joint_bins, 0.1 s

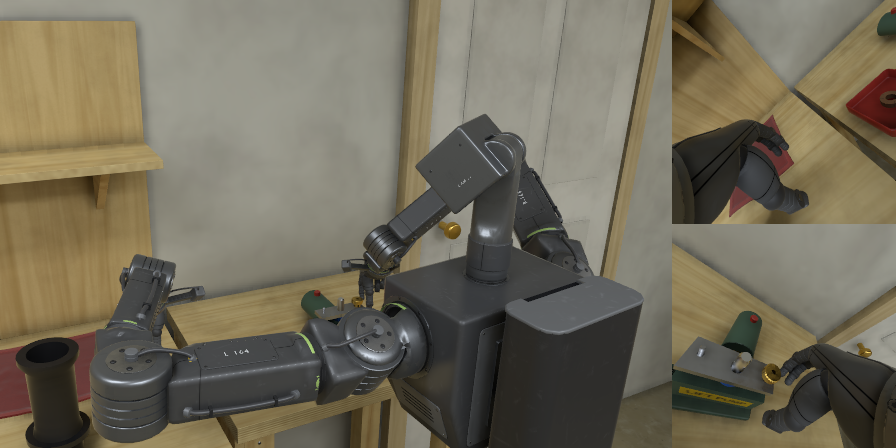R joints 124 24 -134 118 -110 68 -56, 500 -122 101, 1 1 -100, 89 -46 0, 42, tips 12 11 105, 19 68 105, 5 64 105, -8 34 56, -18 33 50. L joints 124 85 -121 115 78 -58 27, 485 377 150, 1 0 -100, -99 11 -1, 54, tips 13 -6 105, 20 -73 106, 5 -73 106, -8 -34 56, -18 -33 50. Torso joints 700. Base. Camera -558 687 777, 78 -53 -35, -55 -83 3

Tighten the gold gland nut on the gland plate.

126 139 130 133 114 116 107 128 128 129 128 128 128 128 129 127 128 128 128 128 128 128 128 128 128 128 129 127 128 129 171 128 128 128 128 128 128 128 128 128 128 128 128 128 128 128 128 128 128 128
